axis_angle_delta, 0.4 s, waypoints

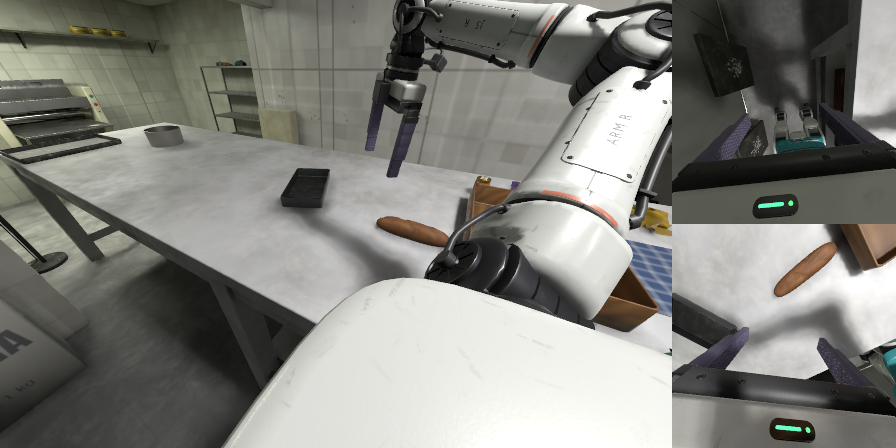R 269 -606 264, 14 -5 -99, -68 72 -13, 128. L 438 47 372, 0 0 -100, 0 -100 0, 128. Base. Head -62 35. Camera 111 -78 444, 38 -72 -57, -88 -47 0

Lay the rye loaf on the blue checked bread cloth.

right position: -5.7 -6.1 -6.2; rotation: 0.14 0.11 -0.98 27.8
left position: 0.0 0.0 0.0; rotation: 0.83 -0.55 0.07 0.1
base: 0.0 0.0 0.0
head: 0.1 0.0
